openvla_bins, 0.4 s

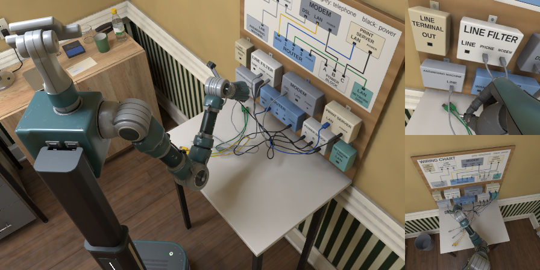R 134 -160 1502, -5 29 95, 93 -34 15, 0, tips 14 41 123, 16 53 125, 6 46 63, -10 43 56, -22 41 51. Base. Camera 1248, -8 -64 -76

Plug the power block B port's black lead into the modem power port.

128 127 127 128 130 129 0 128 128 128 128 128 128 128 128 128 128 128 128 128 128 128 128 128 128
